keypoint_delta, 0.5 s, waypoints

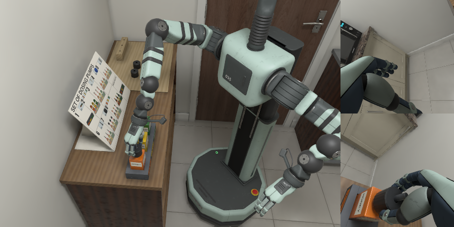R -136 910 659, 0 100 0, -53 0 -85, 41, tips 12 11 105, 20 65 105, 5 65 106, -8 35 52. L 329 875 421, 0 100 -1, 86 1 52, 81, tips 13 10 103, 18 -89 104, 3 -89 105, -11 -90 102. Base. Camera 1067, 0 73 69, 100 0 0

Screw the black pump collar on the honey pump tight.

R499502499514499453488500550t501503500i500498500m500498500r500500500 L500500500500500500500500500 B500500500
